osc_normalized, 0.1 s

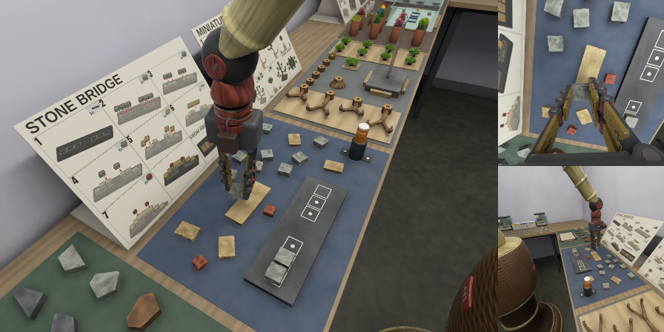R 648 21 80, 2 0 -100, -96 -26 -2, 29. Base. Camera 397 365 545, 39 -60 -70, -86 -51 -4

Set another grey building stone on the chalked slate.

[-0.145, 0.034, -0.010, 0.005, -0.004, -0.064, 0.65, 0.000, 0.000, 0.000]
